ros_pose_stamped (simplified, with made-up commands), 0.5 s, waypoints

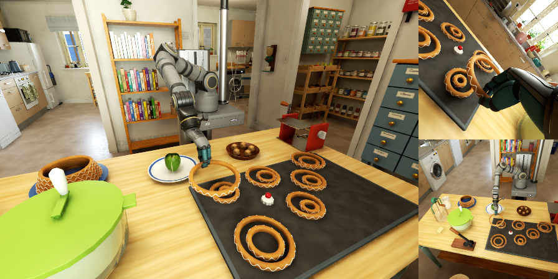R 537 -210 114, 7 1 -100, 99 9 7, 8, tips 12 29 104, 18 49 105, 4 50 105. Base. Camera 1024 -396 433, -84 36 -41, 39 92 -1
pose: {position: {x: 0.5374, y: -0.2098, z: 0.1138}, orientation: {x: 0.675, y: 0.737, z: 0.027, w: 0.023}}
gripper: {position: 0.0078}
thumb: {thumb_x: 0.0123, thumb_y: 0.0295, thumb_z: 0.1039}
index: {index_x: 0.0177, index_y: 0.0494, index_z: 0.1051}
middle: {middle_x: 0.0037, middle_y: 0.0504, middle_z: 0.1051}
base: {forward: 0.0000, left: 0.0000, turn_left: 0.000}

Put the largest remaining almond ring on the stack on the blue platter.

pose: {position: {x: 0.4760, y: -0.3558, z: 0.2186}, orientation: {x: 0.873, y: 0.485, z: 0.025, w: 0.041}}
gripper: {position: 0.0000}
thumb: {thumb_x: 0.0144, thumb_y: 0.0456, thumb_z: 0.0977}
index: {index_x: 0.0167, index_y: 0.0381, index_z: 0.1007}
middle: {middle_x: 0.0038, middle_y: 0.0455, middle_z: 0.1025}
